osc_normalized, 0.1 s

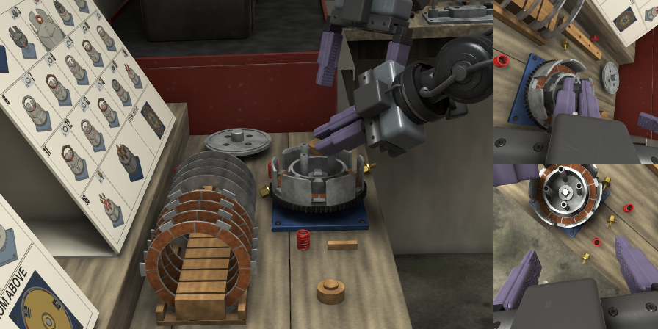R 384 -128 151, 22 26 -94, 77 -64 0, 94. L 428 -5 119, 73 -42 -54, 6 -75 65, 8. Base. Camera 472 873 468, 6 -92 -40, -100 -5 -5

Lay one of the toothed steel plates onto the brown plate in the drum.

[0.000, 0.000, 0.000, 0.000, 0.000, 0.000, -0.99, 0.050, 0.006, 0.008, 0.097, 0.041, -0.018, 0.81, 0.000, 0.000, 0.000]
